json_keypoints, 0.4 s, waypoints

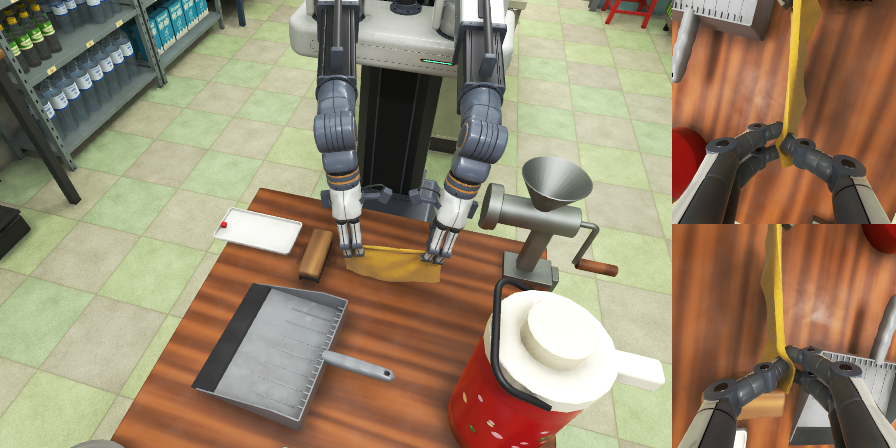R 704 50 854, 19 22 -96, 96 18 23, 0, tips 0 -3 142, 12 7 145, -12 7 145. L 679 195 855, 27 -15 -95, -95 -19 -24, 0, tips 0 4 142, 12 -6 145, -12 -6 145. Camera 1243 161 1526, -65 -18 -74, -28 96 1
{"right": {"points": [681.5, 23.5, 968.8, 694.5, 48.3, 851.7, 713.6, 51.9, 856.3], "thumb": [0.0, -3.2, 141.7], "index": [11.5, 6.9, 145.4], "middle": [-11.5, 7.4, 145.2]}, "left": {"points": [646.8, 213.2, 969.6, 669.2, 193.5, 852.9, 688.2, 197.2, 857.6], "thumb": [0.0, 4.4, 141.8], "index": [11.5, -6.3, 145.2], "middle": [-11.5, -5.7, 144.7]}}

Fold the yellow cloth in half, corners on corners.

{"right": {"points": [634.9, 13.0, 936.2, 665.3, 40.6, 823.0, 683.5, 44.1, 830.5], "thumb": [0.0, 18.4, 126.9], "index": [11.5, -14.9, 133.4], "middle": [-11.5, -13.5, 134.3]}, "left": {"points": [599.9, 206.2, 936.5, 639.4, 189.6, 824.0, 657.6, 193.1, 831.6], "thumb": [0.0, -17.1, 127.0], "index": [11.5, 15.4, 133.3], "middle": [-11.5, 14.1, 133.7]}}
